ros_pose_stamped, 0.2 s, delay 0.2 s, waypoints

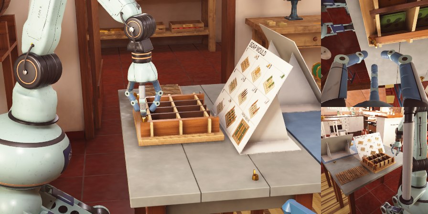R 297 -176 126, 1 0 -100, 78 -62 1, 37, tips 0 -27 146, 23 13 147, -23 13 147. Base. Camera 209 -1676 622, 9 95 -31, 99 -10 -3
pose: {position: {x: 0.2966, y: -0.1760, z: 0.1264}, orientation: {x: 0.900, y: 0.436, z: 0.004, w: 0.003}}
gripper: {position: 0.0369}
thumb: {thumb_x: 0.0000, thumb_y: -0.0268, thumb_z: 0.1464}
index: {index_x: 0.0226, index_y: 0.0131, index_z: 0.1465}
middle: {middle_x: -0.0229, middle_y: 0.0130, middle_z: 0.1470}
base: {forward: 0.0000, left: 0.0000, turn_left: 0.000}

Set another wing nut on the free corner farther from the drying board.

pose: {position: {x: 0.3025, y: -0.2141, z: 0.1284}, orientation: {x: 0.823, y: 0.568, z: 0.000, w: 0.004}}
gripper: {position: 0.0270}
thumb: {thumb_x: 0.0000, thumb_y: -0.0258, thumb_z: 0.1464}
index: {index_x: 0.0206, index_y: 0.0121, index_z: 0.1465}
middle: {middle_x: -0.0199, middle_y: 0.0120, middle_z: 0.1460}
base: {forward: 0.0001, left: -0.0002, turn_left: 0.000}
